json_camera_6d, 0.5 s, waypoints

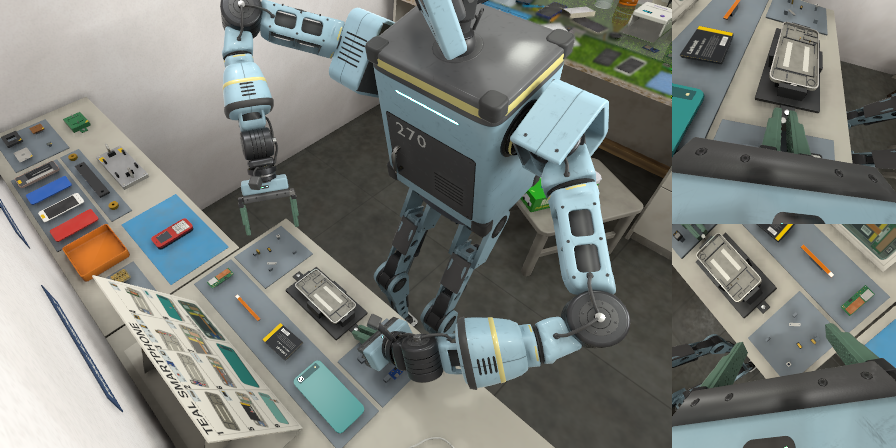R -161 4 1184, 13 94 32, -98 18 -12, 110. L 56 249 1073, -52 -3 85, 73 -53 43, 9. Base. Camera 1845, -4 -66 -75
{"right": {"position": [-0.161, 0.004, 1.184], "rotation": [0.171, 0.296, -0.940, -0.977, 0.177, -0.122], "gripper": 0.110}, "left": {"position": [0.056, 0.249, 1.073], "rotation": [-0.435, -0.850, -0.297, 0.735, -0.525, 0.429], "gripper": 0.009}, "base": [0.000, 0.000, 0.000]}

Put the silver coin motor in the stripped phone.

{"right": {"position": [-0.161, 0.004, 1.184], "rotation": [0.171, 0.296, -0.940, -0.977, 0.177, -0.122], "gripper": 0.110}, "left": {"position": [0.054, 0.245, 1.069], "rotation": [-0.577, -0.816, 0.011, 0.741, -0.518, 0.426], "gripper": 0.008}, "base": [0.000, 0.000, 0.000]}
